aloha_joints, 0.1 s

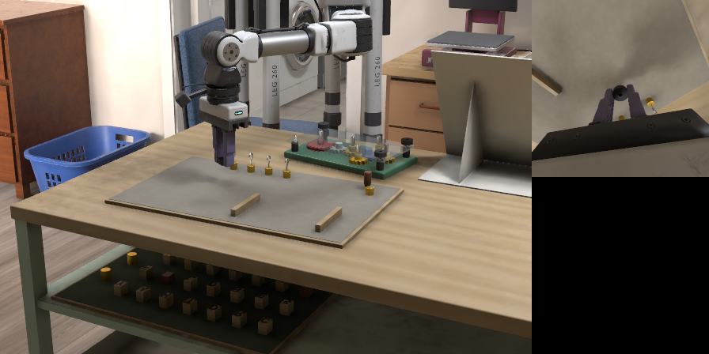R joints 17 96 92 59 -96 -91 0, 697 -478 58, 0 0 -100, -97 -25 0, 24. Torso joints 614. Base. Camera 2339 -992 604, -89 33 -32, 35 94 -1
[0.294, 1.669, 1.599, 1.024, -1.667, -1.595, -0.005, 0.22, 0.614, 0.000, 0.000, 0.000]

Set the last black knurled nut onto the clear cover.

[0.193, 1.706, 1.575, 1.191, -1.704, -1.615, -0.440, 0.00, 0.615, 0.000, 0.000, 0.000]
